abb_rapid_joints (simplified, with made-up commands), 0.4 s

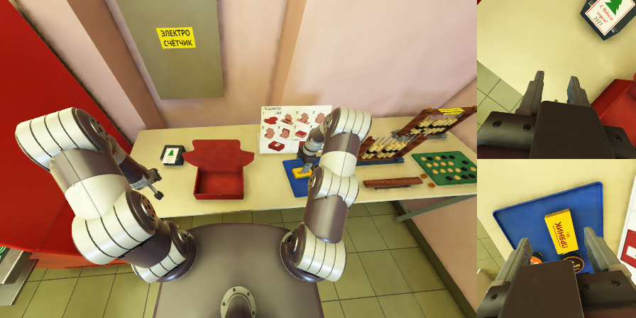R joints 19 62 -12 97 0 32 -113, 498 -343 124, 1 -1 -100, 100 7 1, 82. L joints 35 10 36 122 -2 -16 1, 360 395 196, 39 27 -88, 56 -83 0, 38. Torso joints 784. Base. Head 0 54. Camera 16 -1 850, 58 0 -81, 0 -100 0
T_ROB_R: MoveAbsJ [19.5,62.0,-12.2,97.4,-0.1,31.9,-113.2], v10, fine, tool0;
T_ROB_R: g_MoveTo 81.7;
T_ROB_L: MoveAbsJ [35.0,9.7,35.9,121.9,-1.6,-15.7,1.0], v10, fine, tool0;
T_ROB_L: g_MoveTo 38.3;
Set_torso [783.8];
Set_base [0.0,0.0,0.0];
Set_head [0.0,54.4];

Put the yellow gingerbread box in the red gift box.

T_ROB_R: MoveAbsJ [18.8,61.0,-12.0,98.7,-0.6,31.2,-112.2], v150, fine, tool0;
T_ROB_L: MoveAbsJ [36.3,10.2,35.8,121.5,-4.7,-15.7,3.0], v150, fine, tool0;
Set_base [19.3,-55.4,0.7];
